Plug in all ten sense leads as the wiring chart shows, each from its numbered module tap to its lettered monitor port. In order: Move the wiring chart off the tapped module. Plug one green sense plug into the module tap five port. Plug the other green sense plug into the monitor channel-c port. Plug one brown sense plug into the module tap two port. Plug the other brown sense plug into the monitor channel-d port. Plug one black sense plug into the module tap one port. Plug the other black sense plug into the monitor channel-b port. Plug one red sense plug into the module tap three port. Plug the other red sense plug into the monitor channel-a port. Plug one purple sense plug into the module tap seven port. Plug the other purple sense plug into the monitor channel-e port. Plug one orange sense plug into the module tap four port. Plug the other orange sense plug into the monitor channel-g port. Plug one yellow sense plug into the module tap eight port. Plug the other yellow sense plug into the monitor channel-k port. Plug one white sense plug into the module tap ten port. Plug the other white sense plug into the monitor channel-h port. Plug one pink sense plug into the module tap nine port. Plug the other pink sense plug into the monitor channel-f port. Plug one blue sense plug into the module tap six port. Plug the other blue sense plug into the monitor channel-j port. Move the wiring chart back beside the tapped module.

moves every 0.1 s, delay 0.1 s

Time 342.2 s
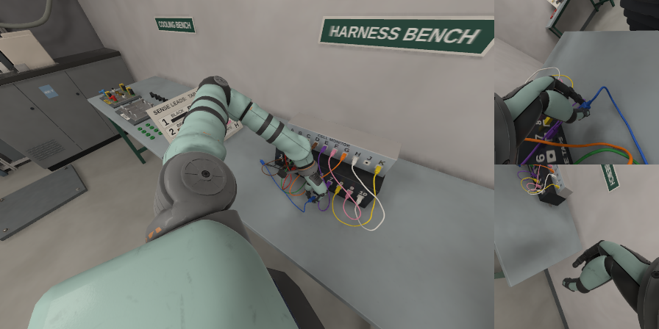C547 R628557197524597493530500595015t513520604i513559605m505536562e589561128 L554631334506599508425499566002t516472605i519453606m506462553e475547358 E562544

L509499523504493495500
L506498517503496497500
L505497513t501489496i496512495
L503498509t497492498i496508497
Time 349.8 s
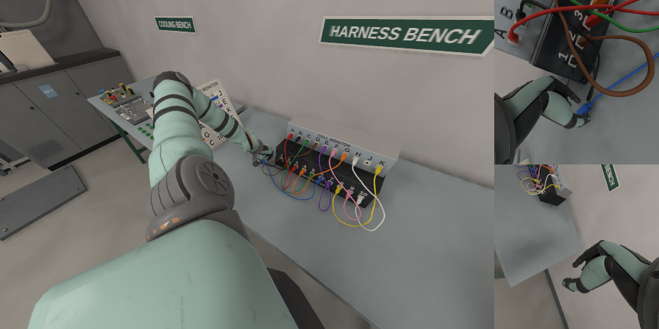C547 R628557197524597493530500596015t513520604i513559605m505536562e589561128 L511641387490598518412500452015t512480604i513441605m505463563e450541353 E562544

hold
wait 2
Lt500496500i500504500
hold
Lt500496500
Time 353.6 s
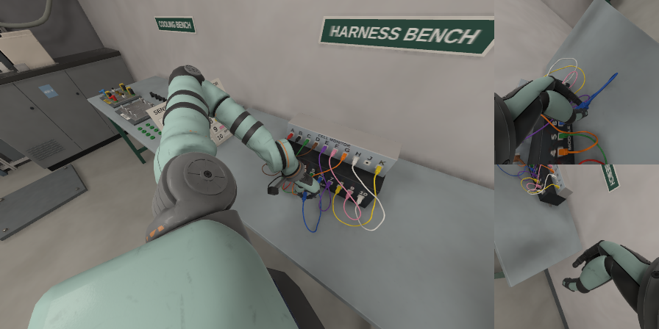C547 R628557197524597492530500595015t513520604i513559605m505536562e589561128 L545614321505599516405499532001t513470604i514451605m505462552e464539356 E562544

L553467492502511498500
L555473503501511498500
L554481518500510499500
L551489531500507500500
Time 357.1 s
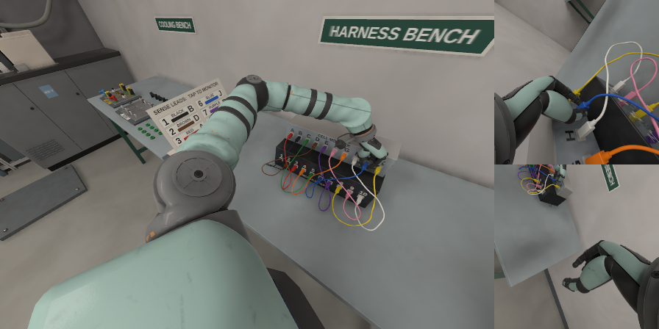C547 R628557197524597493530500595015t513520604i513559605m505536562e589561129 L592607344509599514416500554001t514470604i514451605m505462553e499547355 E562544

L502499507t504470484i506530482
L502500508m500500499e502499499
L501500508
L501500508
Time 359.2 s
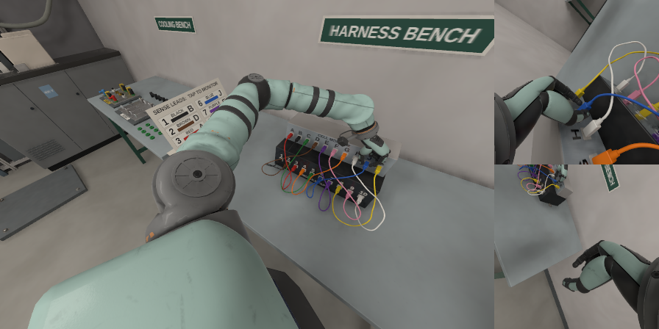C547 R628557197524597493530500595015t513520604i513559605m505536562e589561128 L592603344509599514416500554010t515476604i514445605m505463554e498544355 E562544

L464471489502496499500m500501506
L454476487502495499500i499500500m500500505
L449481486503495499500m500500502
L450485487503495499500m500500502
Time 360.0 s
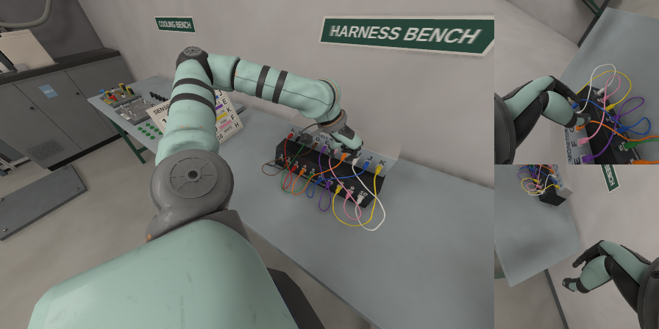C547 R628557197524597493530500596015t513520604i513559605m505536562e590561128 L559587335511597523409500542015t513480605i513441605m506464562e464530354 E562544

L494497499
hold
hold
hold
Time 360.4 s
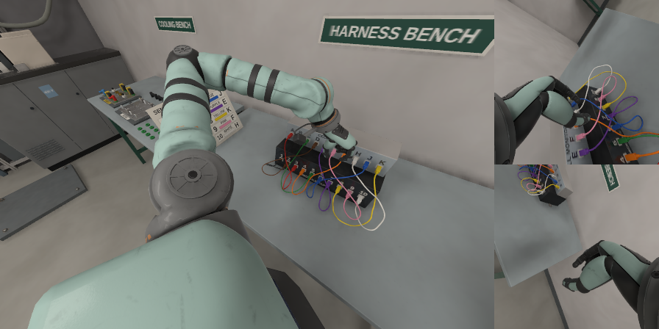C547 R628557197524597493530500596015t513520604i513559605m505536562e589561128 L557586334510597523409500542015t513480605i513441605m506463562e463530354 E562544

B496506506
B489515516
B481524527
B474533537
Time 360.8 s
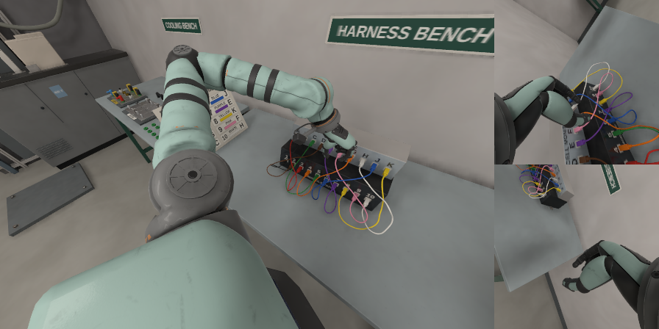C546 R627558197523597493530500596015t513520604i513559605m505536562e586561130 L556586335510597523409499542015t513480605i513441605m506463562e459529355 E562544

B468540546
B464545551
B462548554
B462547554
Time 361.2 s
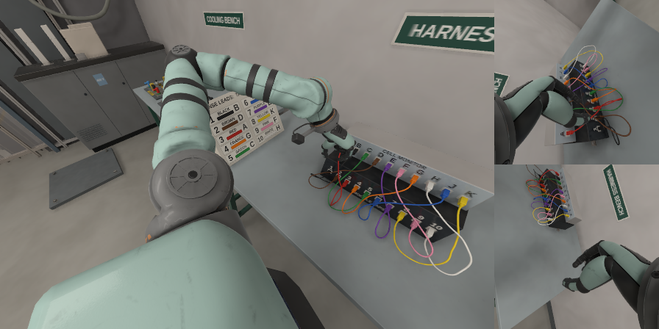C547 R628556197524597492530500596015t513520604i513559605m505536562e590561124 L557586334511597522409500542015t513480605i513441605m506463562e468529352 E562544

B463545552
B467541548
B472535541
B479528531
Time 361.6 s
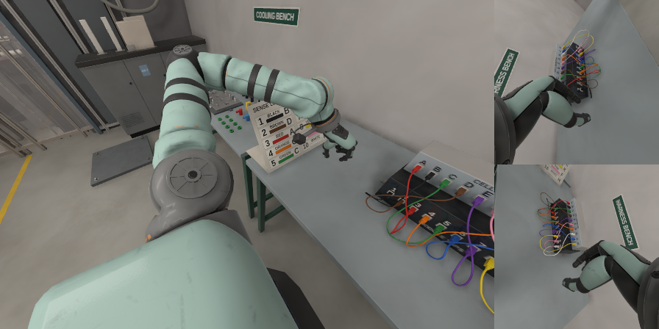C547 R629556197524597492530500595015t513520604i513559605m505536562e591561127 L558586334511597522409500542015t513480605i513441605m506463562e464529353 E562544

B486518520
B494508509
hold
hold
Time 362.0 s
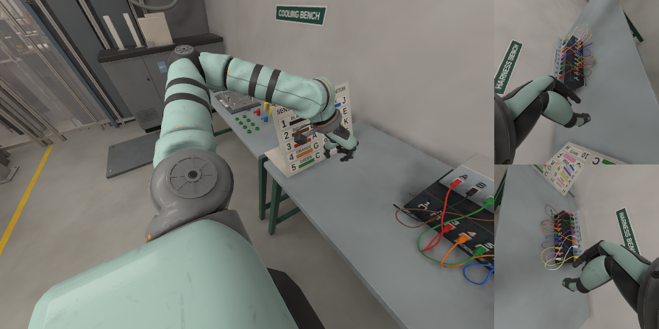C547 R629557197524597493530500595015t513520604i513559605m505536562e590561128 L558586334511597523409500542015t513480605i513441605m506463562e464530354 E562544

hold
hold
hold
hold
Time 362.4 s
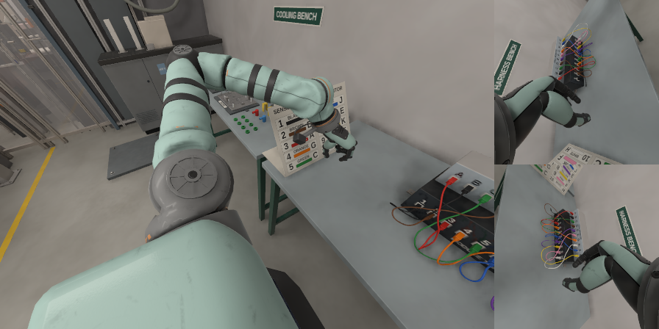C547 R628557197524597493530500595015t513520604i513559605m505536562e589561128 L557586334510597523409500542015t513480605i513441605m506463562e462530354 E562544

hold
hold
E498500
E485501
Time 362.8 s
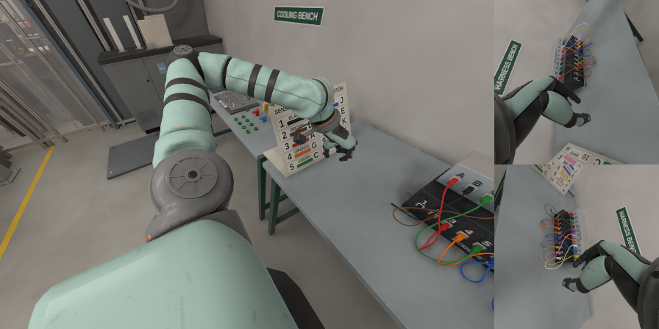C547 R628557198524597493529500596015t513520604i513559605m505536562e590561129 L556586335510597523409500542015t513480605i513441605m506463562e462530354 E562544

E458503
E425505
E395507
E375508
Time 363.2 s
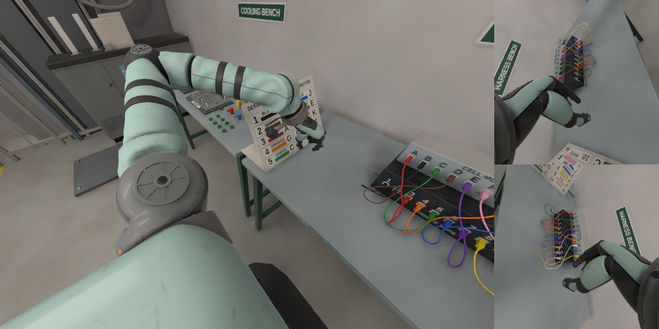C549 R631556242525597501496500600015t513520604i513559605m505536562e618560165 L518585347502597525400500509015t513480605i513441605m506463562e423529334 E542546

E369508
E379508
E402506
E437504
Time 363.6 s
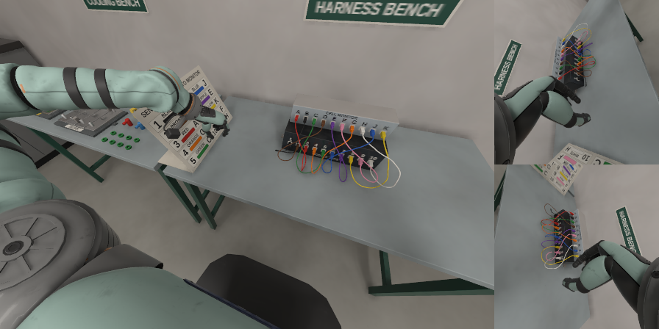C552 R611555300522597512451500587015t513520604i513559605m505536562e634559225 L462585343491597523407500463015t513480605i513441605m506463562e383528288 E515547

hold
hold
hold
hold
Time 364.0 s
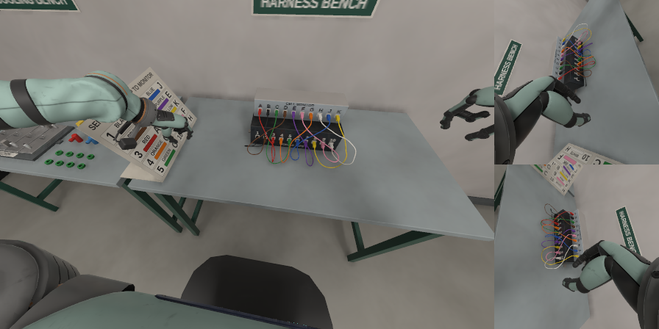C552 R602555312520597514442500581015t513520604i513559605m505536562e633559239 L450584338488597522412500453015t513480605i513441605m506463562e377527274 E509548

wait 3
Lt500502500i500497500m500500501
Lt500509501i500489501m499501511
Lt500520501i501481501m498487531
Lt500527499i502475499m497460540
Lt500523498i505480498m498449531
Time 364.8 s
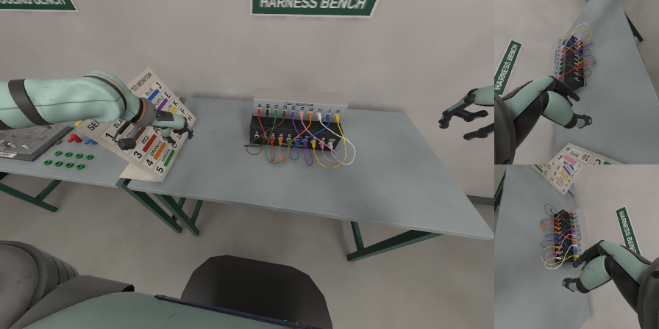C552 R602555312520597514442500581015t513520604i513559605m505536562e633559240 L450584338488597522412500453046t512497606i513423607m504453592e377527274 E509548

Lm500464514
Li503495499m501480501
Lm501491499
hold
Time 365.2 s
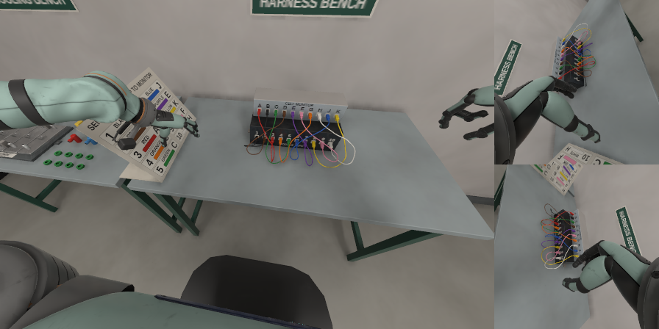C552 R602555312520597514442500581015t513520604i513559605m505536562e633559240 L450584338488597522412500453081t513510603i517412604m503415606e377527274 E509548

hold
hold
hold
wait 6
L494496504499493499500t500493502i500503501m500502500
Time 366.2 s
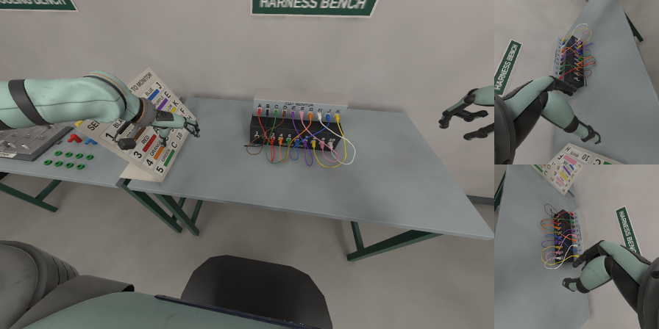C552 R602555312520597514442500581015t513520604i513559605m505536562e633559240 L449584338488597521412500452081t512510603i518412605m504411605e377527274 E509548

L487493511497486498500t500487502i500508501m500508500
L481491516496480497500t500484501i500512500m500512500
L477489520496475496500t500488500i500509500m500512500
L475488522496472496500t500491499m500512500
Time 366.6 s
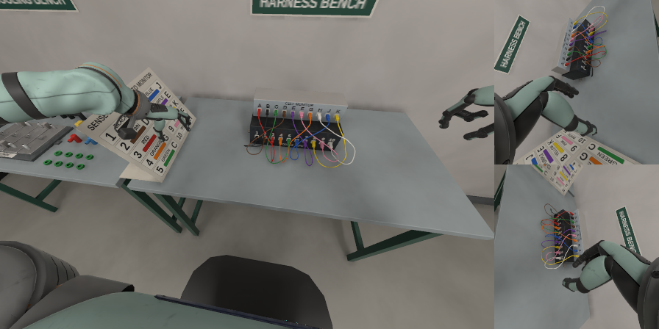C552 R602555312520597514442500581015t513520604i513559605m505536562e633559240 L442581345488598512429500429060t513495605i517424606m504422605e377527274 E509548

L475488522496472495500t500495500i500506499m500512500
L475488521497472495500t500494500i500509499m500505500
L474488521498472495500i500509500m500505500
L474488521499472494500i500505500m500503500
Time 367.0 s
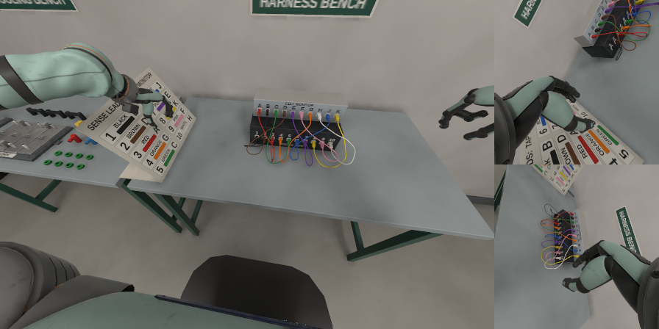C552 R602555312520597514442500581015t513520604i513559605m505536562e633559239 L429576356494600502471500404043t513488605i517433605m504432605e378526275 E509548

L474488521499472494500t500496500
L474488521499471494500t501486498i500508499m500505499
L474488521500471494500t500497500i500503500m500501500
L475488521502472494500t500503500i500499500
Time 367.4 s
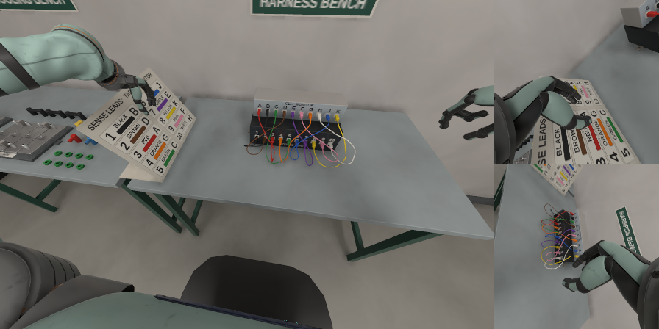C552 R602555312520597514442500581015t513520604i513559605m505536562e634559239 L420572364503600499509499400030t513480604i517439605m504436605e380526278 E509548

L475488520503472494500
L474488520503472494500e508496511
L474489520503472494500
L475488520504472495500
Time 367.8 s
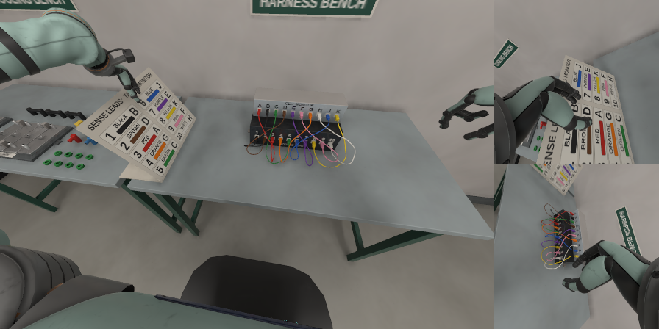C552 R602555312520597514442500581015t513520604i513559605m505536562e634559239 L407566375513599508554499416039t513487604i517435605m504435605e383525282 E509548

L475488520504472496500
L475489520505472496500
L476489520506471497500
L476488519506471497500
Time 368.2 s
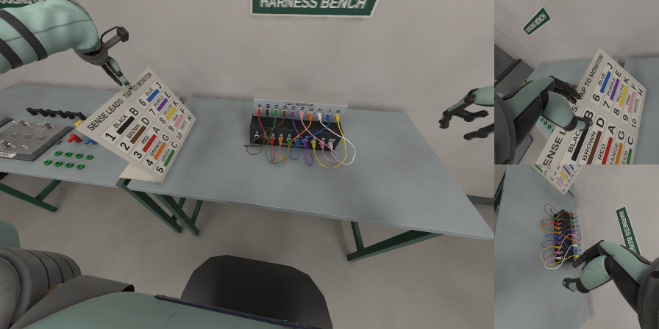C552 R602555312520597514442500581015t513520604i513559605m505536562e634559239 L397562384514597519582499443040t513487604i517435605m504435605e388525290 E509548

L476488519507472498500
L477490519507473499500
L479493517506475499500
L487504510504484500500
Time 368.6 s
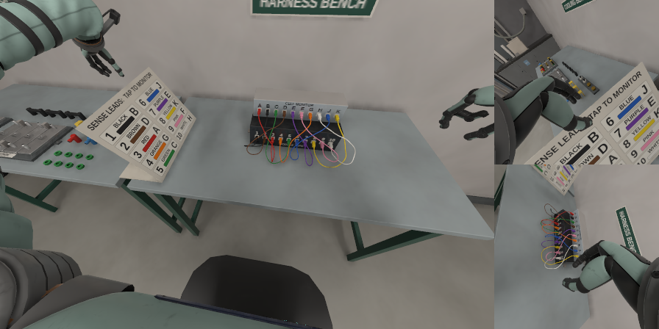C552 R602555312520597514442500581015t513520604i513559605m505536562e634559239 L387559393507594532598499480040t513487604i517435605m504435605e398525299 E509548

L495514504502493501500
L498512500
L499505499
hold
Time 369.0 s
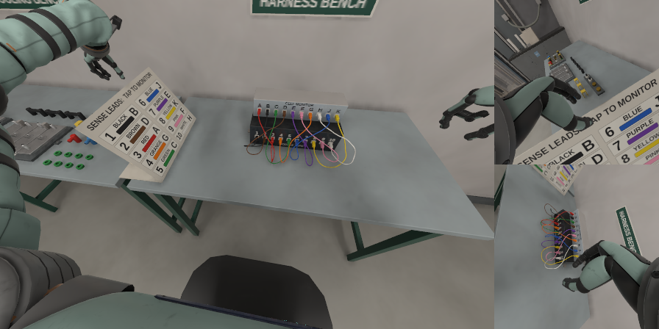C552 R602554312520597514442500581015t513520604i513559605m505536562e634559239 L385564394505594534599500487040t513487604i517435605m504435605e399528301 E509548

hold
hold
L500510497e499501500
L500522496
L500526496
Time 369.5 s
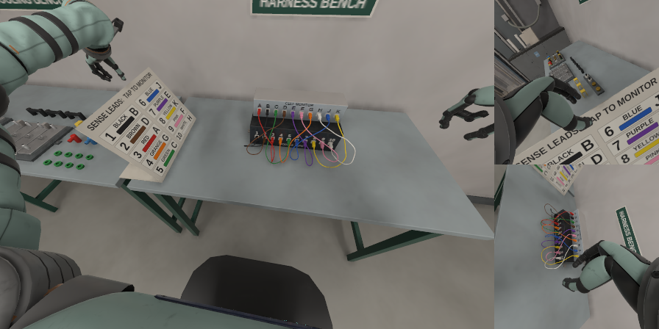C552 R602555312520597514442500581015t513520604i513559605m505536562e633559239 L385567394504594534599500486040t513487604i517435605m504435605e397528300 E509548

L499527497
L499524498
L500520499
L500511499500499500500
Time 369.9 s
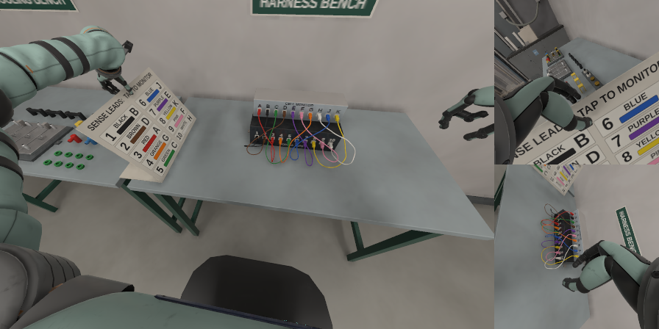C552 R602555312520597514442500581015t513520604i513559605m505536562e634559239 L385579393504594534599500486040t513487604i517435605m504435605e396533301 E509548

L501502498
hold
hold
Lt500497500i500503500m500503500
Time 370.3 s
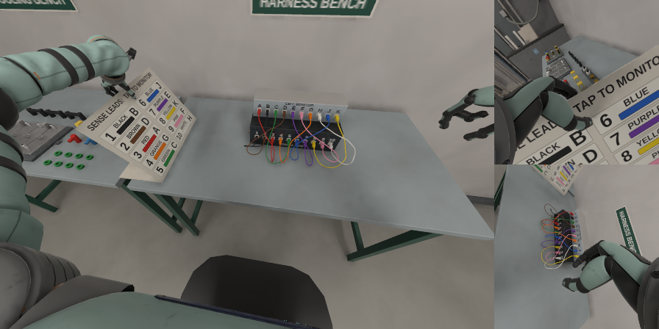C552 R602555312520597514442500581015t513520604i513559605m505536562e633559239 L385581393504594534599500487040t513487604i517435605m504435605e396533301 E509548

Lt500495500i500505500m500505500
hold
Lt500495500i500505500m500505500
Lt500496500i500505500m500505500
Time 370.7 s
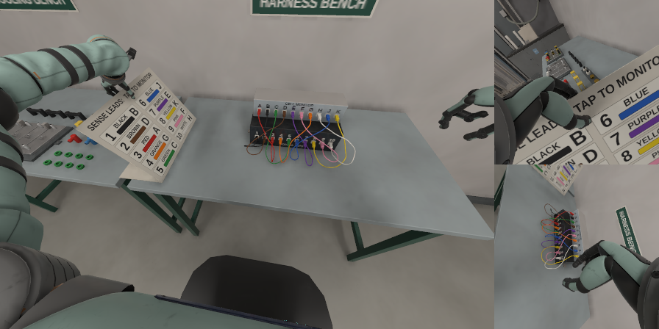C552 R602555312520597514442500581015t513520604i513559605m505536562e634559239 L385581393504594534599500487030t513482604i517440605m504440605e397533301 E509548

Lt500496500i500505500m500505500
Lt500496500i500505500m500505500
Lt500496500i500505500m500505500
Lt500496500i500505500m500505500
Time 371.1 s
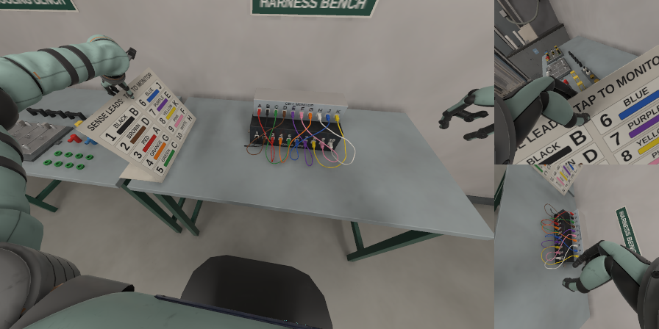C552 R602555312520597514442500581015t513520604i513559605m505536562e634559239 L385581393504594534599500487020t513478604i517446605m504446605e396533301 E509548

Lt500496500i500505500m500505500
Lt500496500i500505500m500505500
Lt500496500i500505500m500505500
Lt500495500i500506500m500505500
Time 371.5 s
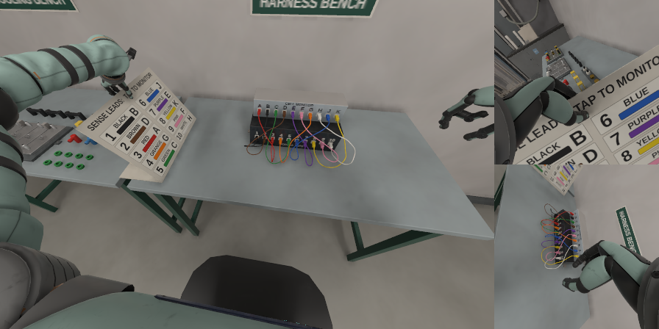C552 R602555312520597514442500581015t513520604i513559605m505536562e633559239 L385581393504594534599500487008t513473605i517452606m504452605e397533301 E509548

Lt500495500m500505500
Lt500495500i500500499m500505500
Lt500493498i500506498m500502499
Lt502481492i499514494m500504497
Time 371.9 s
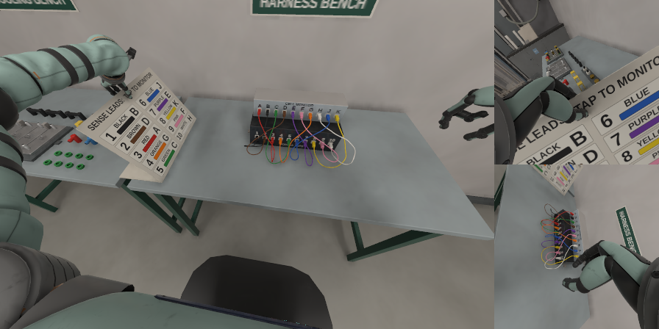C552 R602555312520597514442500581015t513520604i513559605m505536562e634559239 L385581393504594534599500487002t513470605i518454605m504457605e397533301 E509548

Lt503472485i499521489m500508494
Lt504470484i499521489
Li499520490m501508496
Lm501508496
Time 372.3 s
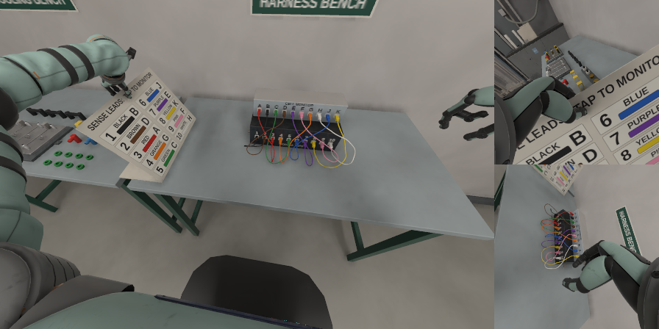C552 R602555312520597514442500581015t513520604i513559605m505536562e633559239 L385581393505594534599499487000t513468604i517456604m503458604e396533301 E509548

Lt503471484i499520490
hold
hold
hold
L510494497
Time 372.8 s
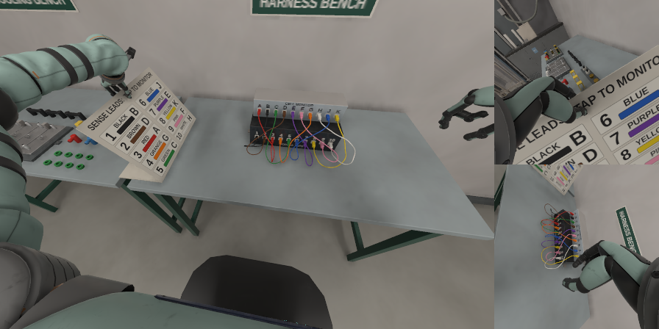C552 R602555312520597514442500581015t513520604i513559605m505536562e633559239 L385581393506594534599499487000t514468604i517457605m502459604e396533301 E509548

L521489496
L526487496
L527487495
L528486495
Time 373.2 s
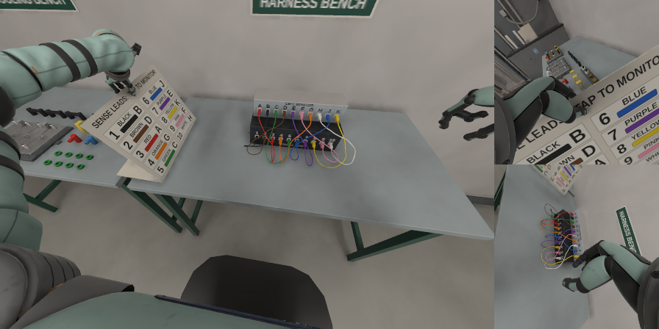C552 R602555312520597514442500581015t513520604i513559605m505536562e634559239 L396577392505594534599500487000t513467603i517457605m502458604e398530301 E509548

L527485495e510489504
L522478496
L515472495500501500500
L509472489500505500500
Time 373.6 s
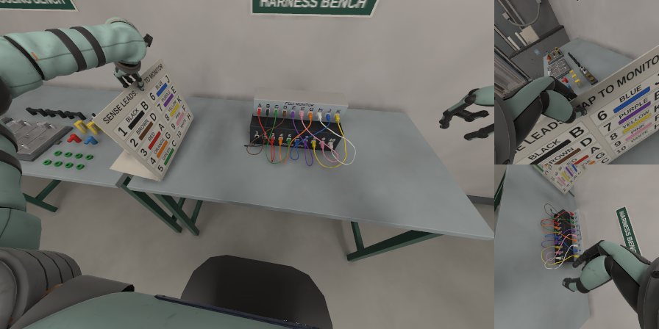C552 R602554312520597514442500581015t513520604i513559605m505536562e633559239 L405570390504594534599500487000t513468604i517458605m502458604e401525301 E509548

L505475483500510500500
L504484476500517499500
L505494469500522499500
L506498465500523500500
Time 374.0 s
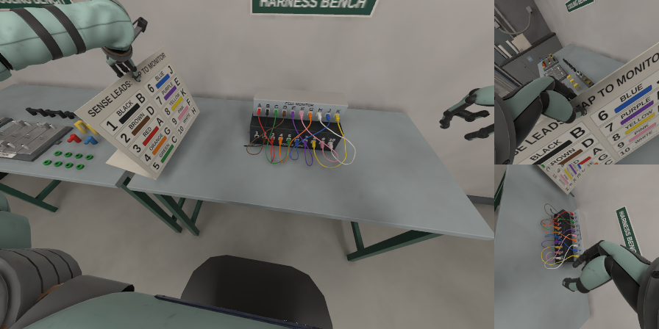C552 R602555312520597514442500581015t513520604i513559605m505536562e633559239 L408562382511594533595500468000t513468604i517458605m502458604e390522290 E509548

L507498465499524500500
L508498466499524500500
L508498467499524499500
L507498467499524499500
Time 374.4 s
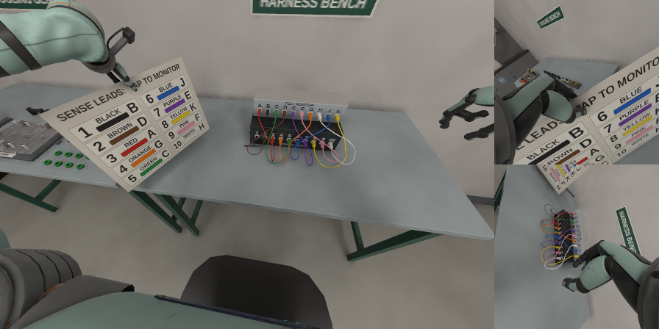C552 R602554312520597514442500581015t513520604i513559605m505536562e634559239 L412562368521594527577501436000t513468604i517458605m502458604e379523275 E509548

L507498466500524500500
L507498466500524500500
L508497466499525499500
L508498466499525499500
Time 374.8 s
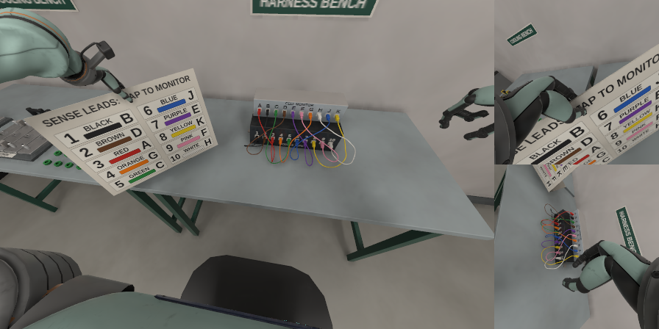C552 R602554312520597514442500581015t513520604i513559605m505536562e634559239 L416562353529594518549501413000t513468604i517458605m502458604e374523259 E509548

L509498467499524499500
L516498467499524500500
L525497469500524500500
L536497473500521499500t502471484m502509495
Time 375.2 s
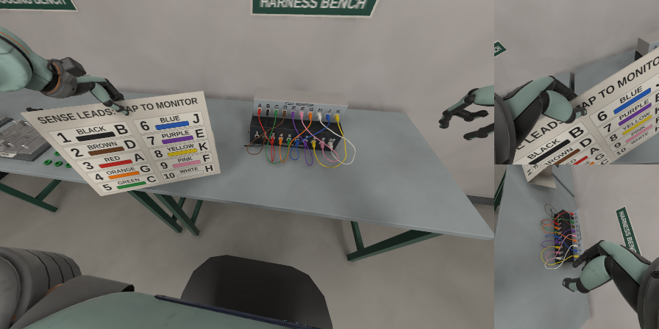C552 R602554312520597514442500581015t513520604i513559605m505536562e634559240 L423562338533594505515500401000t513468604i517458605m502458604e372524249 E509548

L544497478499518499500
L548498482499514500500
L550498485500510499500m500508496
L551498487500507499500
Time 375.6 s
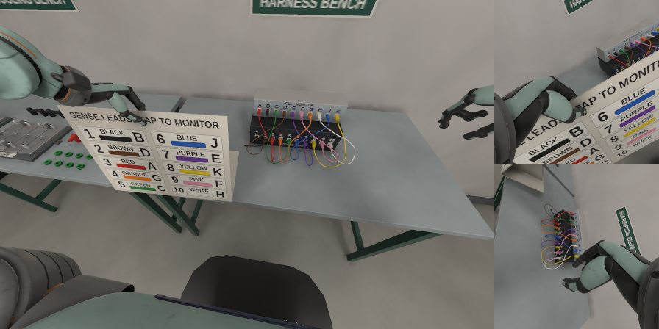C552 R602555312520597514442500581015t513520604i513559605m505536562e634559240 L442562329533594497490500400000t512468604i517458604m505458604e373523256 E509548

L551498488500504499500
L551498489e519491543
L551498490e525487545
L551498491t504471484m500510494
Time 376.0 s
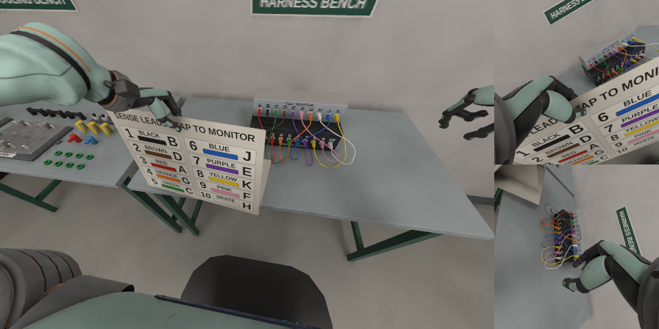C552 R602555312520597514442500581015t513520604i513559605m505536562e634559240 L465562325534594495485500401000t511467603i517458604m504457605e380519274 E509548

L551498491
L550497490
L550497490
L550498490
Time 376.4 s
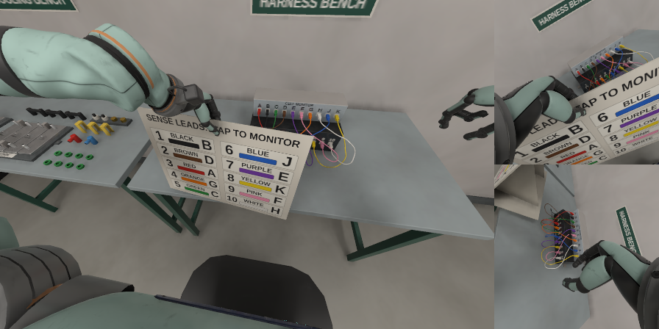C552 R602555312520597514442500581015t513520604i513559605m505536562e633559239 L488562321534594495485500401000t511467603i517458604m504457605e398514294 E509548

L550498490
L550498490
L550498491
L549497491
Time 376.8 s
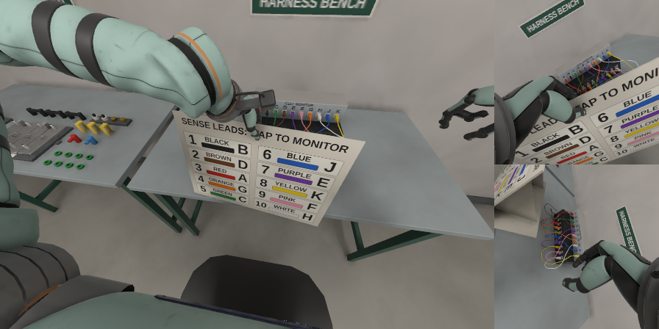C552 R602555312520597514442500581015t513520604i513559605m505536562e633559239 L511562318533594495485500401000t511467603i517458604m504457605e422508305 E509548

L549497491
L546497492t505471484i499517491
L540498492
L531498494
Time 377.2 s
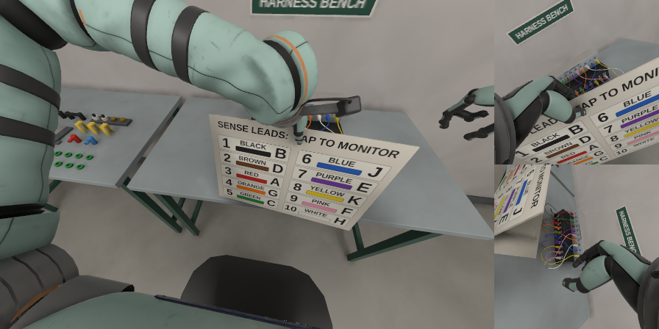C552 R602555312520597514442500581015t513520604i513559605m505536562e633559239 L532562314533594495485500401000t512467603i517458604m504457605e444506307 E509548

L521497496
L510497498
hold
hold
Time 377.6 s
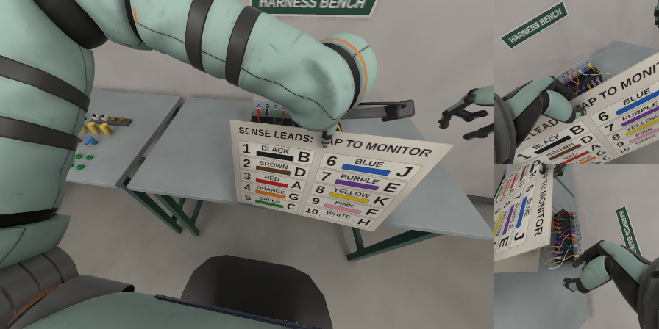C552 R602555312520597514442500581015t513520604i513559605m505536562e633559239 L541562313534594495485500401000t512467603i517458605m504457605e451506307 E509548

hold
hold
hold
L498497499
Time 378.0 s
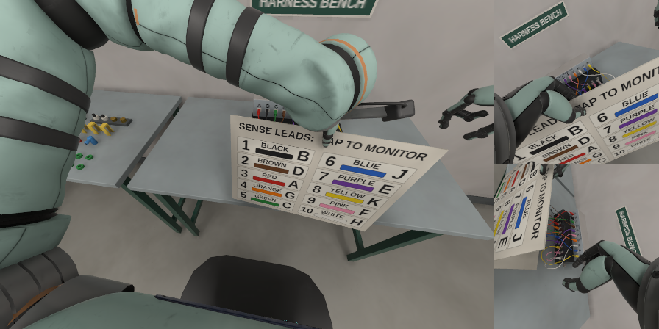C552 R602555312520597514442500581015t513520604i513559605m505536562e633559239 L541562313534594495485500401000t512467603i517458605m504457605e451506307 E509548

hold
hold
hold
L498509500500495500500t506471484
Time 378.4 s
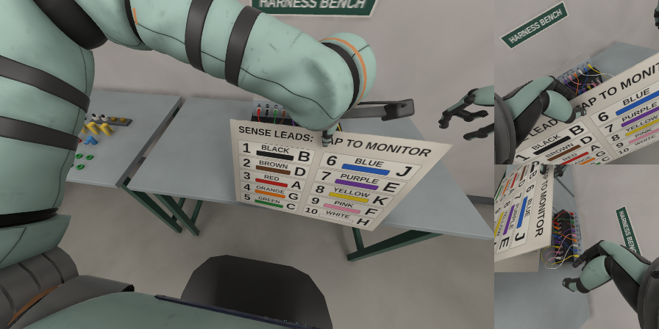C552 R602555312520597514442500581015t513520604i513559605m505536562e633559239 L541562313534594495485500401000t512467603i517458605m504457605e450506307 E509548

L498520502500491500500
L499523502500492500500
L499522501500494500500
L499518507
